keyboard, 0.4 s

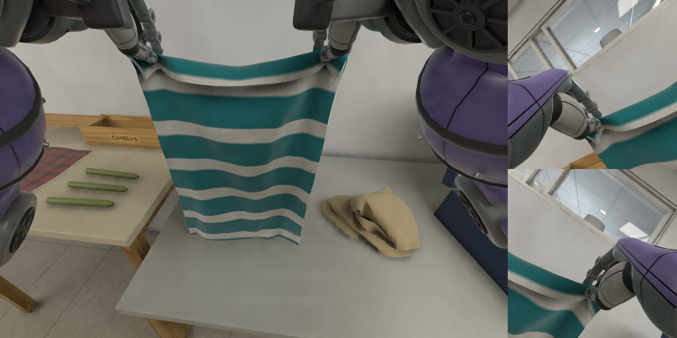R 97 39 319, 0 71 70, 0 -70 71, 0, tips 15 45 121, 23 58 125, 4 58 125, -13 52 122. L -140 39 320, 0 72 70, 0 70 -72, 0, tips 16 -44 123, 22 -58 127, 3 -55 125, -12 -49 122. Base. Head 0 36. Camera 534, 0 59 81, 100 0 0

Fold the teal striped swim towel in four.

R> d1 f16 s23 k1 L> a1 f16 s24 k1
